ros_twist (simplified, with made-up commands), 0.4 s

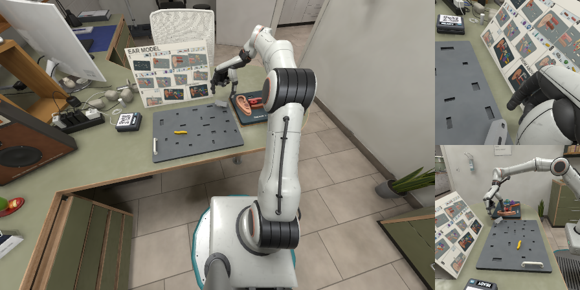R 695 129 99, -30 11 -95, 49 87 -5, 59, tips 21 12 176, 21 121 178, 9 62 105, -14 57 94, -31 56 84. Camera 13 156 602, 56 0 -83, 0 -100 0

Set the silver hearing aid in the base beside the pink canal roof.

twist: {linear: {x: -0.004, y: 0.009, z: -0.038}, angular: {x: 0.02, y: 0.06, z: 0.11}}
gripper: {position: 0.059}
thumb: {thumb_x: 0.000, thumb_y: 0.000, thumb_z: 0.000}
index: {index_x: 0.000, index_y: 0.000, index_z: 0.000}
middle: {middle_x: 0.000, middle_y: 0.000, middle_z: 0.000}
ring: {ring_x: 0.000, ring_y: 0.000, ring_z: 0.000}
little: {little_x: 0.000, little_y: 0.000, little_z: 0.000}
